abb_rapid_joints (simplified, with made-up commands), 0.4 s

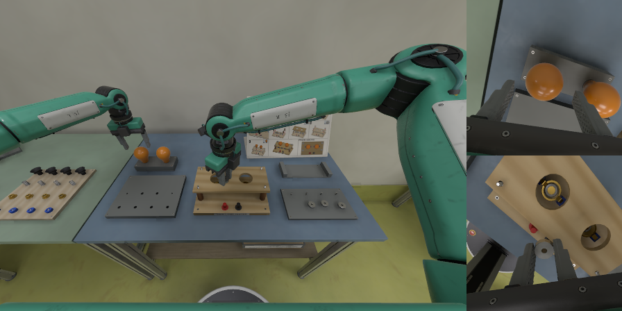R joints 113 14 -106 109 -72 74 -146, 466 28 154, -1 -1 -100, 82 -57 0, 24. L joints 102 53 -105 79 -82 86 -145, 668 420 129, 0 0 -100, 17 -99 0, 79. Torso joints 555. Base. Head 0 42. Camera 139 2 552, 74 0 -67, 0 -100 0
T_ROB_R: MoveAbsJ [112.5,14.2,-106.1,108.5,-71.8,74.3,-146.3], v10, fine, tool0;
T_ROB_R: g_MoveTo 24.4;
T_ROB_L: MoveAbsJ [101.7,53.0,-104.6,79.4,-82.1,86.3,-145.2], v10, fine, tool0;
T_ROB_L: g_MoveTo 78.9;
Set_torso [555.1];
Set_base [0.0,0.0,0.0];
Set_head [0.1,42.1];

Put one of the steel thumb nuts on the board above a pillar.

T_ROB_R: MoveAbsJ [110.7,1.6,-103.1,95.6,-70.4,76.6,-154.0], v300, fine, tool0;
T_ROB_R: g_MoveTo 7.4;
T_ROB_L: MoveAbsJ [101.7,52.9,-104.6,79.4,-82.1,86.3,-145.1], v10, fine, tool0;
Set_head [-0.1,42.1];
